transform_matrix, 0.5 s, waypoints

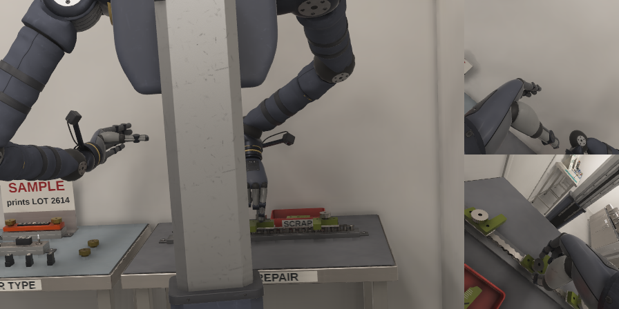R 411 -130 62, 0 1 -100, -100 3 0, 19, tips 15 23 124, 15 71 125, 6 43 74, -10 40 66, -22 40 59. L 457 159 277, 39 -92 6, -91 -40 -11, 96, tips 15 12 123, 21 -106 124, 4 -106 125, -13 -107 122, -28 -104 102. Camera -1419 22 527, 98 -5 -17, -6 -100 -6
right matrix: -0.027 -1.000 -0.003 0.411 -1.000 0.027 0.012 -0.130 -0.012 0.004 -1.000 0.062; gripper: 0.019; thumb: 0.015 0.023 0.124; index: 0.015 0.071 0.125; middle: 0.006 0.043 0.074; ring: -0.010 0.040 0.066; little: -0.022 0.040 0.059
left matrix: -0.126 -0.910 0.394 0.457 0.007 -0.398 -0.917 0.159 0.992 -0.113 0.057 0.277; gripper: 0.096; thumb: 0.015 0.012 0.123; index: 0.021 -0.106 0.124; middle: 0.004 -0.106 0.125; ring: -0.013 -0.107 0.122; little: -0.028 -0.104 0.102

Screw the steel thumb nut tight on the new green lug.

right matrix: 0.060 -0.998 0.002 0.412 -0.998 -0.060 0.001 -0.132 -0.001 -0.002 -1.000 0.062; gripper: 0.013; thumb: 0.015 0.027 0.124; index: 0.015 0.066 0.125; middle: 0.006 0.044 0.074
left matrix: -0.126 -0.910 0.394 0.457 0.007 -0.398 -0.917 0.159 0.992 -0.113 0.056 0.278
